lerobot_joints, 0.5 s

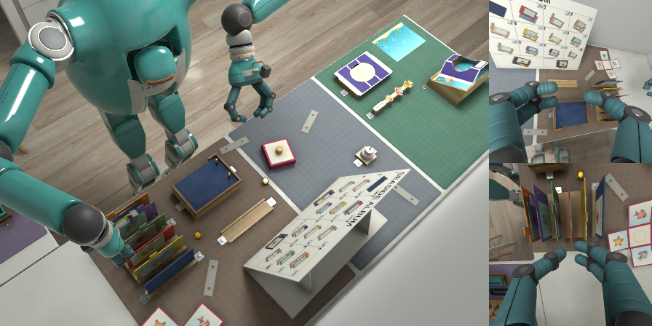R joints 75 72 -45 77 97 -104 25, 509 -372 1018, -7 16 -98, 100 -1 -8, 11, tips 0 -15 145, 12 14 146, -12 14 146. L joints 114 63 -76 124 -109 68 5, 488 42 1135, 64 -29 -72, -11 -95 28, 34, tips 0 26 130, 12 -25 131, -12 -25 131. Torso joints 472. Base. Camera 916 -420 2016, -34 36 -87, 65 76 6
{"right_j1.pos": 75.3, "right_j2.pos": 71.6, "right_j3.pos": -45.1, "right_j4.pos": 76.7, "right_j5.pos": 96.7, "right_j6.pos": -103.8, "right_j7.pos": 24.6, "right_grip.pos": 9, "right_thumb_x.pos": 0.0, "right_thumb_y.pos": -14.9, "right_thumb_z.pos": 145.3, "right_index_x.pos": 11.5, "right_index_y.pos": 13.7, "right_index_z.pos": 146.4, "right_middle_x.pos": -11.5, "right_middle_y.pos": 13.7, "right_middle_z.pos": 146.4, "left_j1.pos": 113.7, "left_j2.pos": 62.8, "left_j3.pos": -76.2, "left_j4.pos": 124.0, "left_j5.pos": -108.9, "left_j6.pos": 67.9, "left_j7.pos": 4.8, "left_grip.pos": 27, "left_thumb_x.pos": 0.0, "left_thumb_y.pos": 26.2, "left_thumb_z.pos": 129.7, "left_index_x.pos": 11.5, "left_index_y.pos": -25.1, "left_index_z.pos": 130.6, "left_middle_x.pos": -11.5, "left_middle_y.pos": -25.1, "left_middle_z.pos": 130.6, "t1.pos": 471.9, "forward.pos": 0.0, "left.pos": 0.0, "turn_left.pos": 0.0}

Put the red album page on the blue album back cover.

{"right_j1.pos": 68.7, "right_j2.pos": 71.0, "right_j3.pos": -45.5, "right_j4.pos": 79.0, "right_j5.pos": 94.6, "right_j6.pos": -97.6, "right_j7.pos": 24.1, "right_grip.pos": 10, "right_thumb_x.pos": 0.0, "right_thumb_y.pos": -15.1, "right_thumb_z.pos": 145.2, "right_index_x.pos": 11.5, "right_index_y.pos": 14.1, "right_index_z.pos": 146.3, "right_middle_x.pos": -11.5, "right_middle_y.pos": 14.1, "right_middle_z.pos": 146.3, "left_j1.pos": 113.7, "left_j2.pos": 62.9, "left_j3.pos": -76.1, "left_j4.pos": 124.1, "left_j5.pos": -108.9, "left_j6.pos": 67.9, "left_j7.pos": 4.8, "left_grip.pos": 27, "left_thumb_x.pos": 0.0, "left_thumb_y.pos": 26.0, "left_thumb_z.pos": 129.6, "left_index_x.pos": 11.5, "left_index_y.pos": -24.9, "left_index_z.pos": 130.9, "left_middle_x.pos": -11.5, "left_middle_y.pos": -24.9, "left_middle_z.pos": 130.9, "t1.pos": 471.9, "forward.pos": 0.0, "left.pos": 0.0, "turn_left.pos": 0.0}
